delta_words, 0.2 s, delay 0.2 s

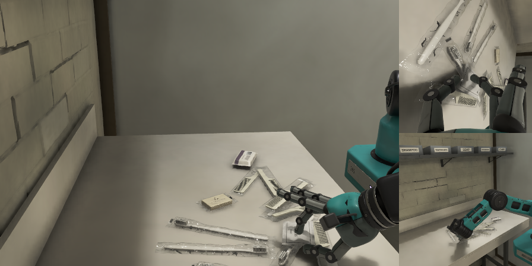R 175 383 590, -59 66 46, -33 -72 60, 17, tips 0 -17 122, 19 81 113, 0 15 123, -19 81 113. Camera 416, 0 32 95, 100 0 0

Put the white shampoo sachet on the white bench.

R down 10 open 1t500500500i500504496m500500500r500504496
